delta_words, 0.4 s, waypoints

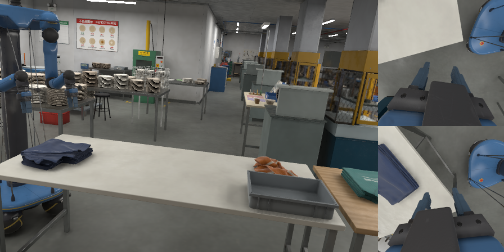R -1010 471 1878, 17 98 -12, -78 21 59, 56. L -813 470 2143, 16 98 -12, -79 20 58, 56. Base. Camera 687, 2 25 97, 100 -8 0

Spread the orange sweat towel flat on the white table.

R right 1 near 1 tipaway 0 L right 1 near 1 tipaway 0 B483590449
